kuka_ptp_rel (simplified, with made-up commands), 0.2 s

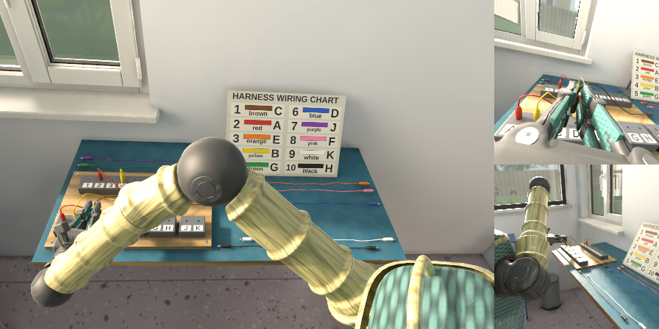R joints 132 -13 29 94 -98 -92 -34, 836 -48 134, 55 -83 -12, -83 -55 -9, 11. Torso joints 464. Base. Camera 204 245 931, 37 -62 -69, -81 -58 10

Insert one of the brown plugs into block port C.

PTP_REL {A1 -2.81, A2 -0.89, A3 -1.30, A4 -0.45, A5 -5.08, A6 -0.92, A7 -1.09}
GRIP(0.0)
